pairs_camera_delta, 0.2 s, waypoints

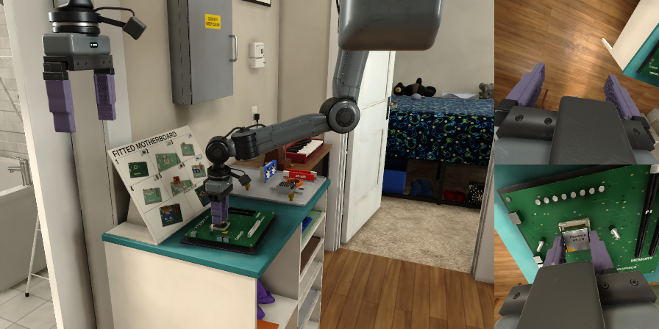R -81 157 1187, 0 96 28, 33 -27 91, 39. L -246 -72 609, 0 96 28, 24 -28 93, 94. Base. Camera 1321, 0 -96 -28

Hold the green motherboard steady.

R: position x=+0 y=+6 z=+2 grip=-5 | L: position x=+0 y=+0 z=+0 | base forward=+0 left=+0 turn_left=+0.0
